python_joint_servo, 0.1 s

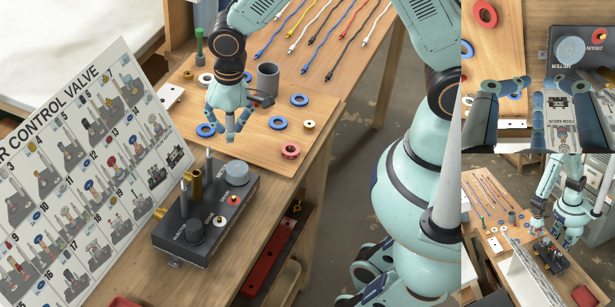R joints -18 23 116 -1 36 -41, 405 137 120, -2 1 -100, 50 87 0, 22, tips 0 -21 144, 16 9 143, -16 9 143. Torso joints 309. Base. Camera -49 1047 1067, 31 -63 -71, -89 -45 1
arm.servo_j([-0.315, 0.402, 2.028, -0.026, 0.636, -0.711])
arm.gripper.move(0.022)
arm.move_thumb(0.000, -0.021, 0.144)
arm.move_index(0.016, 0.009, 0.143)
arm.move_middle(-0.016, 0.009, 0.143)
torso.move(0.309)
base.move(0.000, 0.000, 0.000)

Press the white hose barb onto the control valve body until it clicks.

arm.servo_j([-0.208, 0.445, 1.952, -0.021, 0.666, -0.820])
arm.gripper.move(0.032)
arm.move_thumb(0.000, -0.026, 0.147)
arm.move_index(0.022, 0.013, 0.147)
arm.move_middle(-0.022, 0.013, 0.147)
